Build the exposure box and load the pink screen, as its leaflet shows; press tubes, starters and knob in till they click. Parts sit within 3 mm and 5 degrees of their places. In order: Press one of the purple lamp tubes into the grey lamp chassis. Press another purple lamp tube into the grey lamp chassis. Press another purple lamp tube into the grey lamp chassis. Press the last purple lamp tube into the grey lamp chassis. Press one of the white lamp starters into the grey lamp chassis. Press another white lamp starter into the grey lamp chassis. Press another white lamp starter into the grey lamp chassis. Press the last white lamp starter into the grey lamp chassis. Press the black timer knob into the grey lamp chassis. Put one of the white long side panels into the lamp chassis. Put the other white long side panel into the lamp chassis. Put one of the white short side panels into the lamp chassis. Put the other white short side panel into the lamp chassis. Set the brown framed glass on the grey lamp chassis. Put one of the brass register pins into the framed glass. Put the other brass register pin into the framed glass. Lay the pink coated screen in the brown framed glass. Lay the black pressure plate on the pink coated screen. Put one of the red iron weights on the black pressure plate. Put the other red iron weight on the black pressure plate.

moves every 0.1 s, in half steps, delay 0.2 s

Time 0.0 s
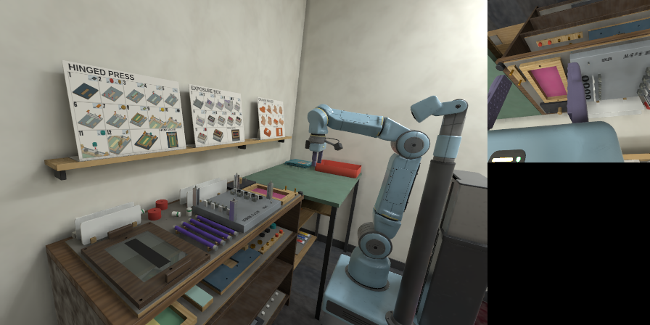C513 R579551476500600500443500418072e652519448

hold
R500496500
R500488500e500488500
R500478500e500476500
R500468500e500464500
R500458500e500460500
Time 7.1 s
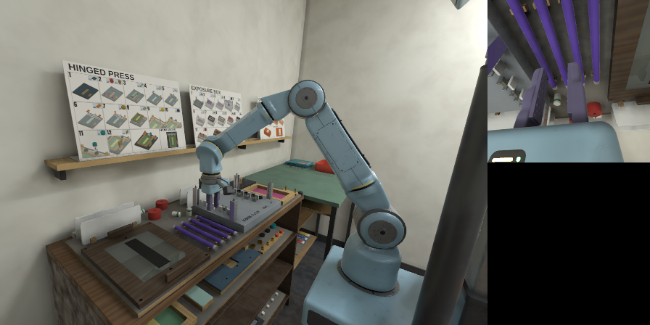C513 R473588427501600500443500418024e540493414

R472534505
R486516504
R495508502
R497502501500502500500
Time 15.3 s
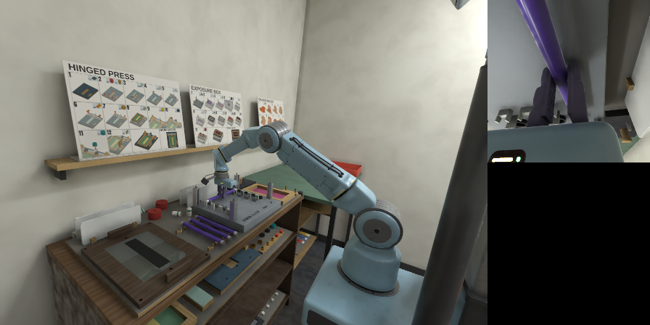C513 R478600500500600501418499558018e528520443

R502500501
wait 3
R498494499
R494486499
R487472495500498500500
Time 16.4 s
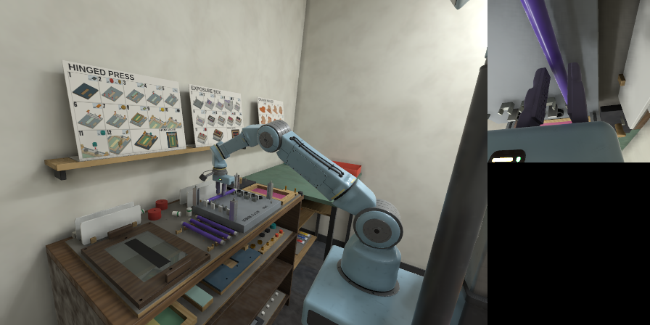C513 R475593498500600501415499553022e529517441

R482484396498422499500
R482494389500418500500
R482500392500420500500
R481510391498418499500
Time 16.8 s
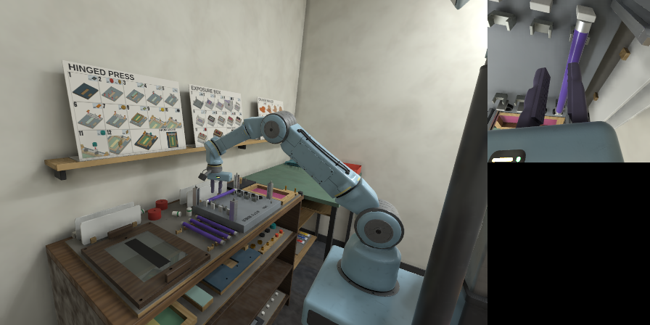C513 R471589478500600500400500505022e532507431

R482522389499418497500e503484474
R483530395498420499500
R485532404500428500500
R489524430500448500500
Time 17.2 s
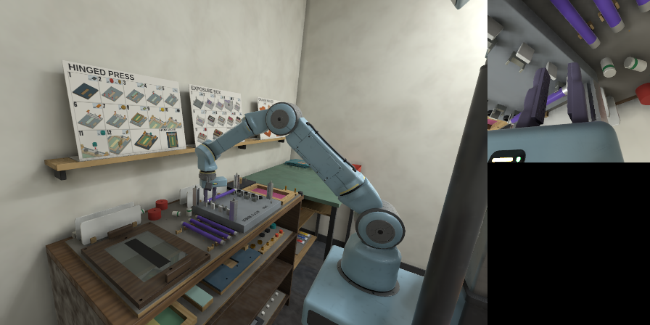C513 R468592454500600500416501445022e533503425

R495514456500468500500
R498508478498484499500
R497502489500494500500
R499500497500498500500
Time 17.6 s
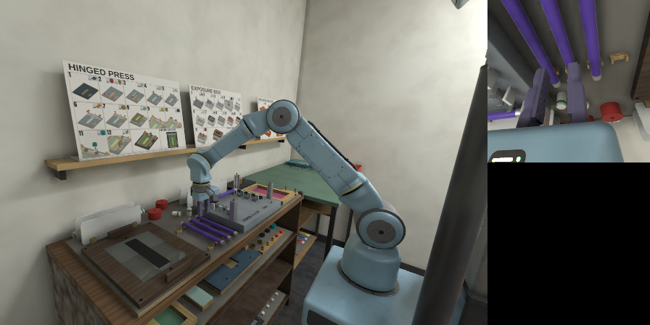C513 R466597440500600500441501419022e531503422

R500500500
hold
hold
R501506489
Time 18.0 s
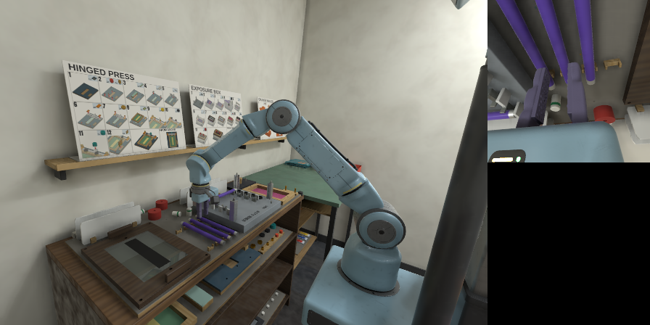C513 R466597440501600500442501418022e531503422

R503512474
R505520459
R504528452499500502500
R503536458
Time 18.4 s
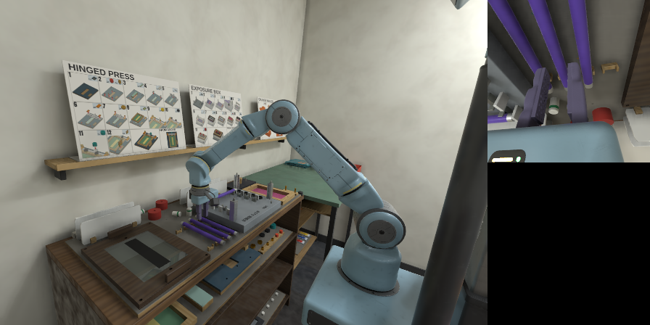C513 R466599436501600500442500419022e531503419

R504538472
R504536489
R503532499
R503520504
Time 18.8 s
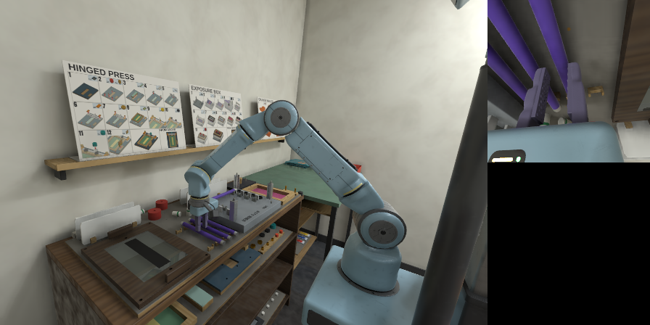C513 R467607428500600500442500418022e528505417

R503510504
hold
hold
R500500500500500500478
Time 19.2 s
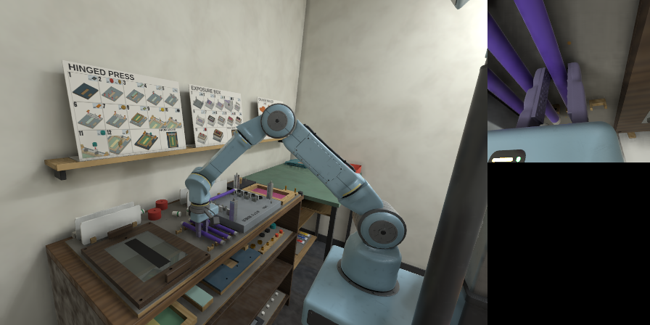C513 R467610429500600500442500419022e527506418

hold
hold
hold
hold
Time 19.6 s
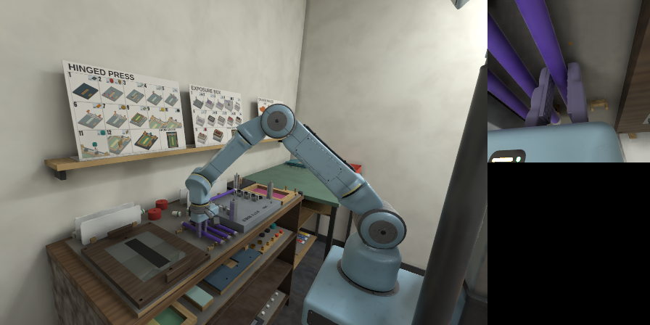C513 R467610429500600500442500419015e527506418

hold
hold
hold
R500490500
R501480503
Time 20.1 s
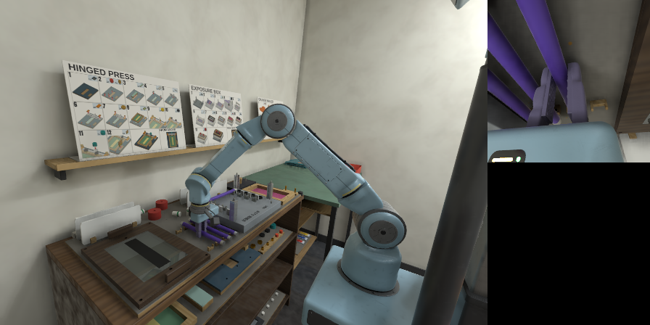C513 R467610429500600500442500419014e527506418

R501462510500506500500
R503448523500514500500
R510438547500530500500
R520440571500546500500
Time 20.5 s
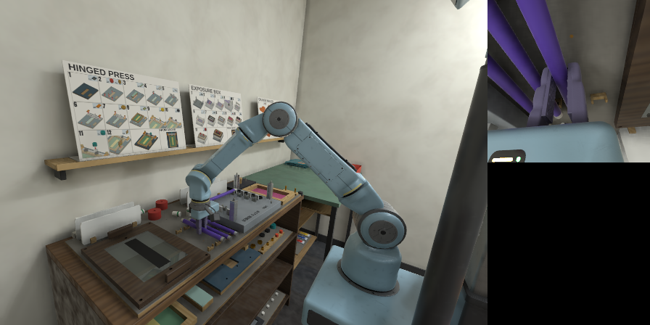C513 R467604430500600500439500421014e530502418

R529450592500562500500
R538464604501574498500
R542476610499580497500
R542482613500582500500
